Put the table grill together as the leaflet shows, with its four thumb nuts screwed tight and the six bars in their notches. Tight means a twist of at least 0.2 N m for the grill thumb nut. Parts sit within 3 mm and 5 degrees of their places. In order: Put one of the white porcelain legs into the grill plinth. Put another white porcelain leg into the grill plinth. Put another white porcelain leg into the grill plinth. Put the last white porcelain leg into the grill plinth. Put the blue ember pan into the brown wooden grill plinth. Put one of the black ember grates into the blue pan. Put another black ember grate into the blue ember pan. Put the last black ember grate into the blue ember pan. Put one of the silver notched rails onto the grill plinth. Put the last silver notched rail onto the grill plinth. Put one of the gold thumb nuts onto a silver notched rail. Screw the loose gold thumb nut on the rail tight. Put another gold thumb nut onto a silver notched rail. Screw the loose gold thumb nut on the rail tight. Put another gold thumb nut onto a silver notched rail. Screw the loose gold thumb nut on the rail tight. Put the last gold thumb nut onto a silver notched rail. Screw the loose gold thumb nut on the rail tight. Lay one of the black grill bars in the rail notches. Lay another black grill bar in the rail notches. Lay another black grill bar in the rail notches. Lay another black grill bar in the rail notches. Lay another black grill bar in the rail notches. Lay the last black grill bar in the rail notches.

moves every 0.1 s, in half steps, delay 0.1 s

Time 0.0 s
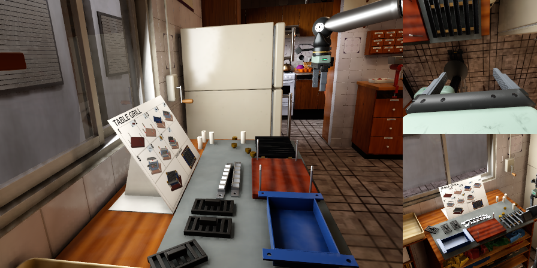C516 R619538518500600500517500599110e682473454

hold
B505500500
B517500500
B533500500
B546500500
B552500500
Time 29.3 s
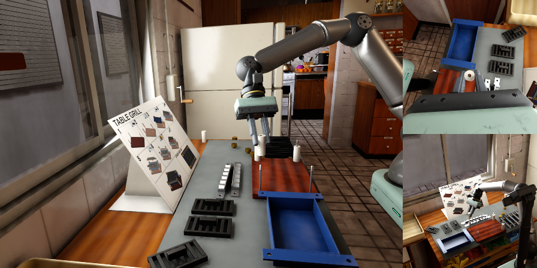C516 R539560415505582443400500491021e621486467

R498536500
R500530500
R500526500
R500530500
R500546500
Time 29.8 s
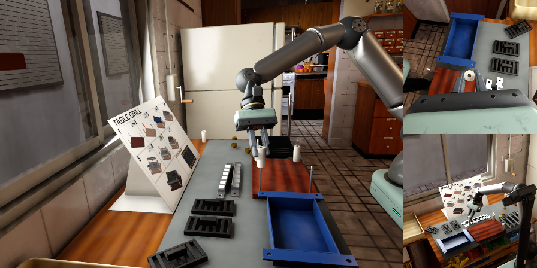C516 R538568415506582443400500491021e618488468

R500562500
R500566500
R500560500
R500544500
R500526500
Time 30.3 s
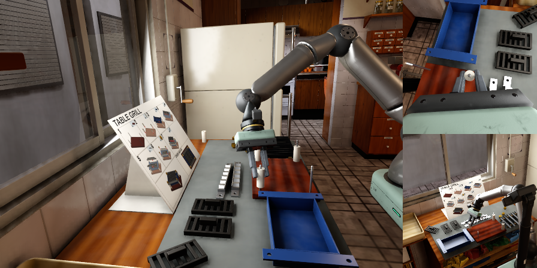C516 R538585415506582443400500491021e612494471

R500510500
hold
hold
R500502500500500500521
hold
hold
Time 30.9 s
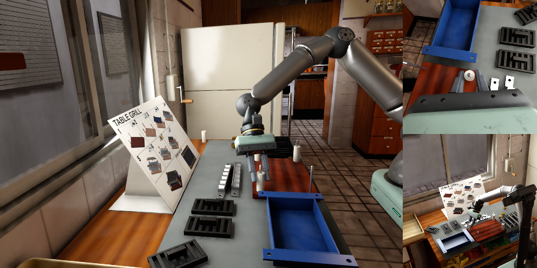C516 R538587415506582443400500491040e611495472

hold
R499490506
R498474518
R499456522
R498440516
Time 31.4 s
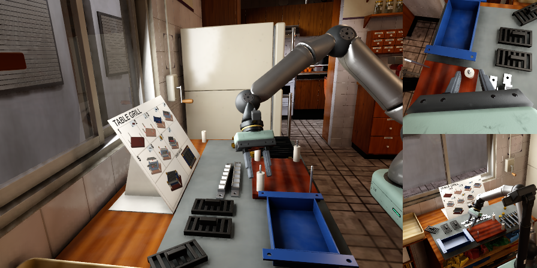C516 R538583418506582443400500491042e612494472

R495444523506498501500
R488468546512494503500
R482494572518492504500
R477508593523490505500
R475512603527488506500
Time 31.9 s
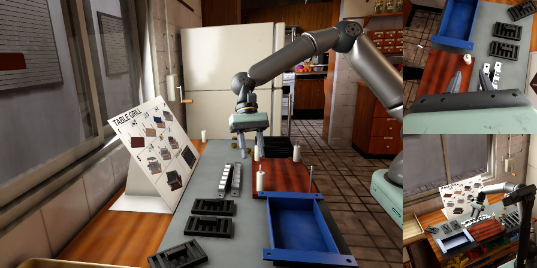C516 R535574431505588452401499486042e616491471

R472514607527488506500
R472512608527488506500
R474512609529488506500
R474512609529488506500
R472512608529488506500
